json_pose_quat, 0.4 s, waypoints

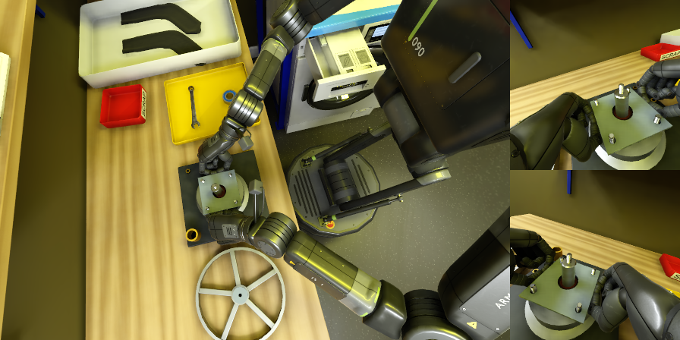R 510 -10 51, 10 43 -90, 100 -2 10, 0, tips 18 40 104, 20 51 105, 7 43 70, -10 40 62, -21 40 56. L 513 105 51, 9 -43 -90, -100 1 -10, 0, tips 18 -40 104, 20 -52 106, 7 -44 70, -10 -40 62, -21 -39 56. Base. Camera 412 222 710, -2 -31 -95, -97 23 -6
{"right": {"position": [0.510, -0.010, 0.051], "rotation": [0.120, -0.688, -0.690, -0.190], "gripper": 0.000, "thumb": [0.018, 0.040, 0.104], "index": [0.020, 0.051, 0.105], "middle": [0.007, 0.043, 0.070], "ring": [-0.010, 0.040, 0.062], "little": [-0.021, 0.040, 0.056]}, "left": {"position": [0.513, 0.105, 0.051], "rotation": [0.121, 0.679, -0.699, 0.189], "gripper": 0.000, "thumb": [0.018, -0.040, 0.104], "index": [0.020, -0.052, 0.106], "middle": [0.007, -0.044, 0.070], "ring": [-0.010, -0.040, 0.062], "little": [-0.021, -0.039, 0.056]}, "base": [0.000, 0.000, 0.000]}

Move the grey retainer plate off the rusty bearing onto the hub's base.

{"right": {"position": [0.508, -0.004, 0.067], "rotation": [0.121, -0.685, -0.692, -0.191], "thumb": [0.018, 0.039, 0.105], "index": [0.019, 0.053, 0.106], "middle": [0.007, 0.043, 0.066], "ring": [-0.010, 0.040, 0.059], "little": [-0.021, 0.040, 0.054]}, "left": {"position": [0.511, 0.099, 0.066], "rotation": [0.123, 0.675, -0.702, 0.191], "thumb": [0.018, -0.040, 0.105], "index": [0.019, -0.053, 0.106], "middle": [0.007, -0.044, 0.065], "ring": [-0.010, -0.040, 0.059], "little": [-0.021, -0.040, 0.053]}}
